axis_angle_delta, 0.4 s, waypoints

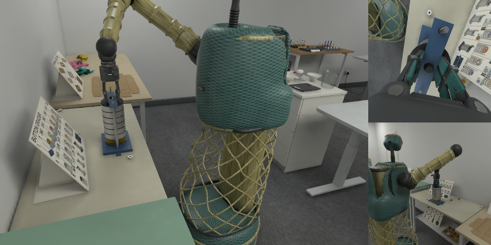R 597 -147 260, -1 0 -100, 99 -14 -1, 36. Base. Camera 812 995 698, -42 -79 -45, -89 45 4

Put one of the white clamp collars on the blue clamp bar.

position: 0.0 -0.1 0.0; gripper: 5.2
base: 0.0 0.0 0.0
